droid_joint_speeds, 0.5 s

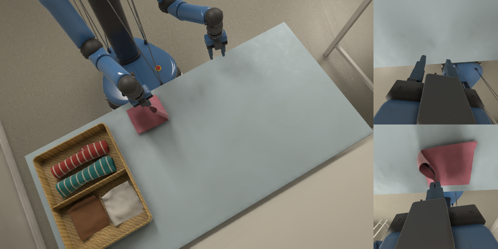R joints -13 30 85 10 -112 16, 585 -64 116, 0 17 -98, 0 -98 -17, 2. L joints 17 15 107 4 -110 -31, 525 340 112, 21 0 -98, -25 -97 -6, 49. Torso joints 672. Base. Camera 1137 -102 1318, -29 11 -95, 48 88 -4

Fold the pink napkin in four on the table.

[0.34, -0.10, -0.04, 0.26, 0.10, -0.27, 1.00, 0.00, 0.00, 0.00, 0.00, 0.00, 0.00, 0.48, 0.000, 0.000, 0.000, 0.000]
